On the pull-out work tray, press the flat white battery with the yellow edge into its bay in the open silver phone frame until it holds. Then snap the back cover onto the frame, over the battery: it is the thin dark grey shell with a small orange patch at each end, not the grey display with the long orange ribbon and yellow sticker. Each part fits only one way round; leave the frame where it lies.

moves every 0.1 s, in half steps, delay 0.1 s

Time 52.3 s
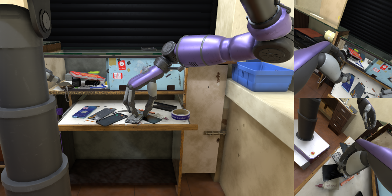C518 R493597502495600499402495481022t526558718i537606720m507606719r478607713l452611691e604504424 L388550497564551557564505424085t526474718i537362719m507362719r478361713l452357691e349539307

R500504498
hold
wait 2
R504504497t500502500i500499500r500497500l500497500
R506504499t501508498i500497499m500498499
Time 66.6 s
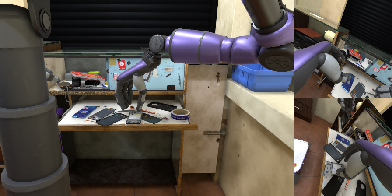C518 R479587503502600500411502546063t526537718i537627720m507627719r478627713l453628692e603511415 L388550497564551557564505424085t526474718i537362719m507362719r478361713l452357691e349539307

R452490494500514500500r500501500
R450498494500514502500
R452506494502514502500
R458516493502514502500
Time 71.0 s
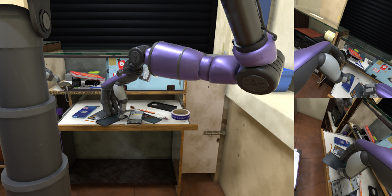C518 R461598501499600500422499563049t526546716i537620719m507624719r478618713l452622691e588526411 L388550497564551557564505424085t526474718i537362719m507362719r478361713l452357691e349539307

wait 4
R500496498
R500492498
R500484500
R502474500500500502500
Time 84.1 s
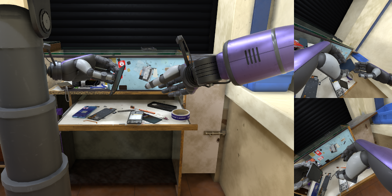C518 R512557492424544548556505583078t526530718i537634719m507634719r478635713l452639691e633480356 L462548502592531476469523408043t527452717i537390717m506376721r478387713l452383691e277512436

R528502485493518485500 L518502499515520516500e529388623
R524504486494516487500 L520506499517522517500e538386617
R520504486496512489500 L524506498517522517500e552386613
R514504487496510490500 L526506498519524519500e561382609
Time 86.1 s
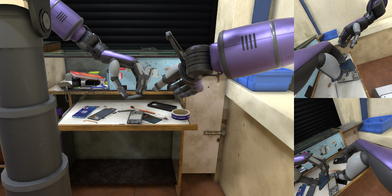C518 R521559489442558557570500571078t526530718i537634719m507634719r478635713l452639691e633480357 L483571502523592469403521489043t527452717i537390717m506376721r478387713l452383691e347432494

L525542494521520515500e587510487
L523546494520518513500e573530488
L519548493518514511500e555544489
L513548494514510508500e537554490
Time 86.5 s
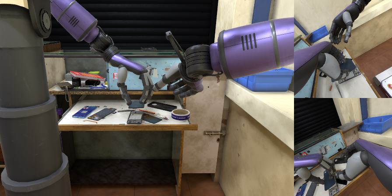C518 R522559489442558557570500571078t526530718i537634719m507634719r478635713l452639691e633480357 L488582502508597479401510507043t527452717i537390717m506376721r478387713l452383691e365432492

L510542496511506502500e519560493
L504532497e503556495
L501520496e495548497
L499508496e496538499
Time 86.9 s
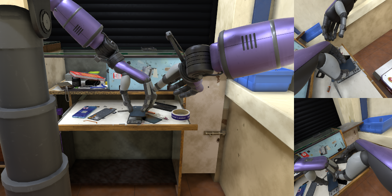C518 R522559489442558557570500571078t526530718i537634719m507634719r478635713l452639691e634480357 L489591502504599484401506512043t527452717i537390717m506376721r478387713l452383691e371439490

L499500496502500500500e498530498
hold
hold
L500498498
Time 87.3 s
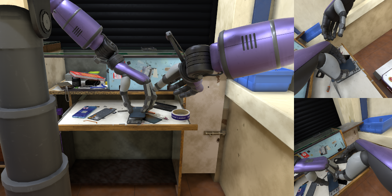C518 R522559489442558557570500571078t526530718i537634719m507634719r478635713l452639691e634480357 L489592502505599485401506512043t527452717i537390717m506376721r478387713l452383691e370441490

hold
L497502492
L489506484504500497500
L484508478507500495500e466532504
L482506479507498495500e460534505
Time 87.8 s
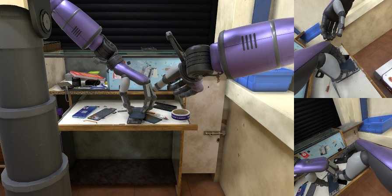C518 R522559489442558557570500571078t526530718i537634719m507634719r478635713l452639691e634480357 L489593500505599485401507512043t527452717i537390717m506376721r478387713l452383691e369441491

L486504480504500497500e474536502
L493504485502500498500
L498504490
L497504496
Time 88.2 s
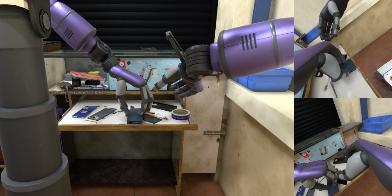C518 R522559489442558557570500571078t526530718i537634719m507634719r478635713l452639691e634480357 L486595497509599491401510511043t527452717i537390717m506376721r478387713l452383691e361443492

L498504498e495540497
L500504500e489540496
L500504498e497538496
L501504496e493534495
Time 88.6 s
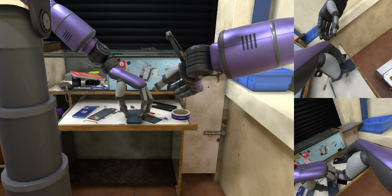C518 R521559489442558557570500571078t526530718i537634719m507634719r478635713l452639691e634480357 L486596497508599490401509511043t527452717i537390717m506376721r478387713l452383691e360446492

L501506496e495538495
L500506498e493538495
L500510498e493544495
L500514498e491548493
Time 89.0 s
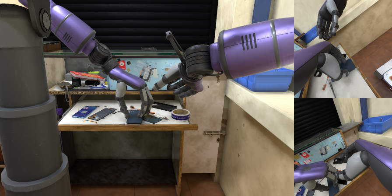C518 R521559489442558557570500571078t526530718i537634719m507634719r478635713l452639691e634480357 L486597497508599490401509511043t527452717i537390717m506376721r478387713l452383691e360447491

L499518496e493552493
L499522496e492556491
L499526496e494560491
L501526496e490562490
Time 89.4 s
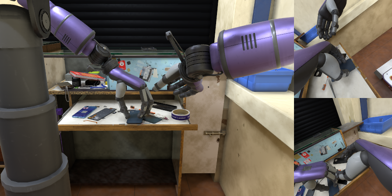C518 R521559489442558557570500571078t526530718i537634719m507634719r478635713l452639691e634480357 L486597497508599490401509511043t528452717i537390717m506375721r478387713l452383691e359449491

L499528496
hold
L499522496
L499512496
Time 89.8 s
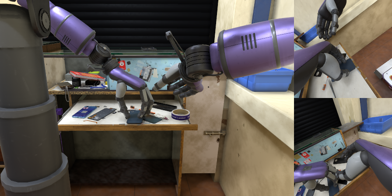C518 R521559489442558557570500571078t526530718i537634719m507634719r478635713l452639691e634480357 L486597497507599490401509511043t528452717i537390717m507375720r478387713l452383691e359449491

L499504496e483546495
L499498496e481546495
L499496496e485540494
L501496496
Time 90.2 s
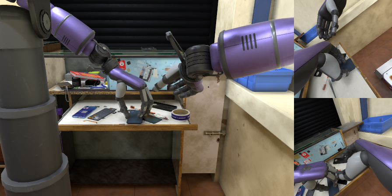C518 R522559489442558557570500571078t526530718i537634719m507634719r478635713l452639691e634480357 L485597497508599490401509511042t528451717i537390717m506375721r478387713l452383691e357450491

hold
L502496498
hold
hold
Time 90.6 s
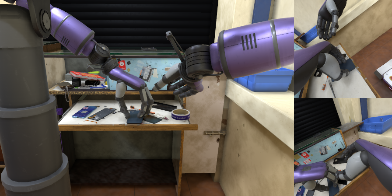C518 R522559489442558557570500571078t526530718i537634719m507634719r478635713l452639691e634480357 L486597497508599490401509511042t528451717i537390717m506375721r478387713l452383691e356451491

hold
L502496498
hold
hold
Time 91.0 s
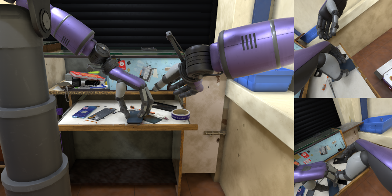C518 R521559489442558557570500571078t526530718i537634719m507634719r478635713l452639691e634480357 L486597497508599490401509511042t528451717i537390717m506375721r478387713l452383691e356451491

L500496498
hold
L500496498502502500500
L499498496502506500500
L500498498502510500500e488544492
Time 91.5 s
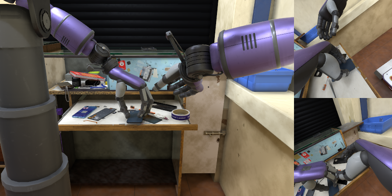C518 R521559489442558557570500571078t526530718i537634719m507634719r478635713l452639691e634480357 L486596497508599490401509512042t528451717i537390717m506375721r478387713l452383691e356451491

L498498498504514499500e484556491
L496496501506518499500e484564489
L494496501506522499500
L494498501506524497500e493562485
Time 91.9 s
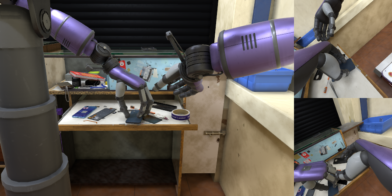C518 R521559489442558557570500571078t526530718i537634719m507634719r478635713l452639691e634480357 L485596497508599492403509523042t528451717i537390717m506375721r478387713l452383691e354457490

L496498501506522497500
L496500499504518499500
L498498500504512499500
L500498498502508500500
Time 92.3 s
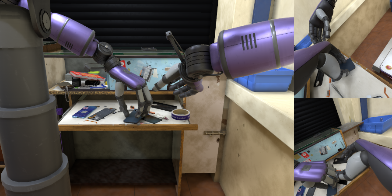C518 R521559489442558557570500571078t526530718i537634719m507634719r478635713l452639691e634480357 L484596498508600495409509541042t528451717i537390717m506375721r478387713l452383691e353463489

L500498500502504500500
hold
hold
L499496496
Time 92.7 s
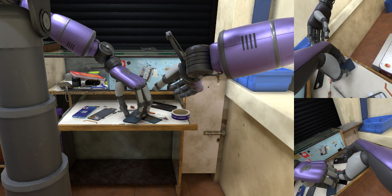C518 R521559489442558557570500571078t526530718i537634719m507634719r478635713l452639691e634480357 L484597498508600495411509544042t528451717i537390717m506375721r478387713l452383691e353464489

Lt500489498
Lt499499499i500492502m501504498r500492501l499493501
Lt499516501i500477503m501491499r500483501l500483501
Lt499528501i500468502m501483499r500473500l500475500
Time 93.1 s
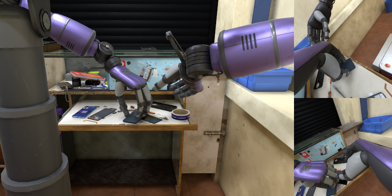C518 R521559489442558557570500571078t526530718i537634719m507634719r478635713l452639691e634480357 L483596498508600496411509544046t527453717i537385718m507375720r478382713l451379692e353463489

Lt499526501i500475500m500481499r500478499l502481499
Lm500489499r500485499l501487499
Ll500493500
hold
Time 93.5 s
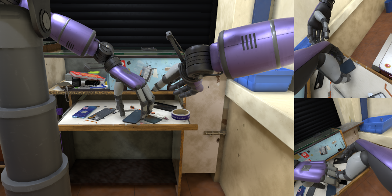C518 R521559489442558557570500571078t526530718i537634719m507634719r478635713l452639691e634480357 L484596498508600495411509544096t526479718i537356719m507357719r478357713l453356691e353463489

hold
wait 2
L502496498
L500494498
L500492498
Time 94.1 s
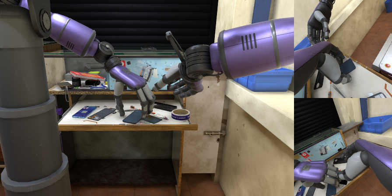C518 R521559489442558557570500571078t526530718i537634719m507634719r478635713l452639691e634480357 L484596498508600496411509544098t526480718i537356719m507356719r478355713l452352692e353463489

L500490498
L500486498
L500480498
L495462497500496498500
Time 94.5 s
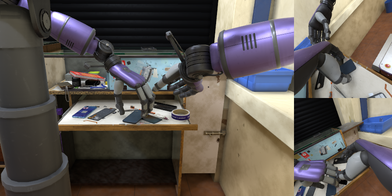C518 R521559489442558557570500571078t526530718i537634719m507634719r478635713l452639691e634480357 L484594498508600496411509544098t526480718i537356719m507356719r478355713l452352692e353462489

L487444496501490494500
L473434496502482487500
L464436494501474482500
L460446493500472478500
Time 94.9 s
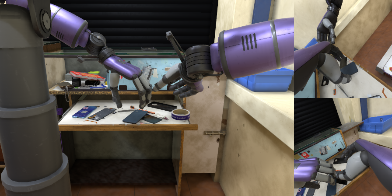C518 R521559489442558557570500571078t526530718i537634719m507634719r478635713l452639691e634480357 L480582498515599499407515533098t526480718i537356719m507356719r478355713l452352692e343452492

L460458491499472480500
L461466488499472480500
L464470490499474482500
L463476486499474482500
